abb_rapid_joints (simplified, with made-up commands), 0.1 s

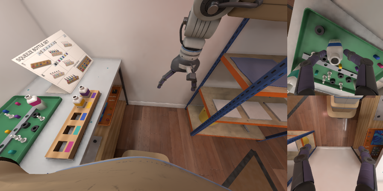R joints 121 5 -103 84 -84 30 77, 397 -100 1067, 0 0 -100, 0 100 0, 126, tips 0 -74 146, 0 74 147. L joints 141 81 121 27 26 68 -26, 90 828 927, 0 0 -100, 82 57 0, 45, tips 0 31 146, 0 -31 146. Torso joints 515. Base. Camera 94 12 1377, 61 6 -79, 11 -99 0
T_ROB_R: MoveAbsJ [120.8,5.2,-102.6,84.0,-83.7,30.4,77.2], v10, fine, tool0;
T_ROB_R: g_MoveTo 126.1;
T_ROB_R: Set_thumb [0.0,-74.4,146.1];
T_ROB_R: Set_index [0.0,73.7,146.7];
T_ROB_L: MoveAbsJ [140.9,81.5,120.9,26.9,25.9,67.6,-26.5], v10, fine, tool0;
T_ROB_L: g_MoveTo 44.9;
T_ROB_L: Set_thumb [0.0,31.0,145.7];
T_ROB_L: Set_index [0.0,-30.6,146.5];
Set_torso [514.8];
Set_base [0.0,0.0,0.0];

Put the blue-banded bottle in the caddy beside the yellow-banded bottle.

T_ROB_R: Set_index [0.0,73.6,146.8];
T_ROB_L: MoveAbsJ [140.8,81.5,120.9,27.1,25.9,67.2,-26.5], v10, fine, tool0;
T_ROB_L: g_MoveTo 36.8;
T_ROB_L: Set_thumb [0.0,26.9,145.7];
T_ROB_L: Set_index [0.0,-25.5,146.5];
Set_base [-0.1,0.1,0.0];
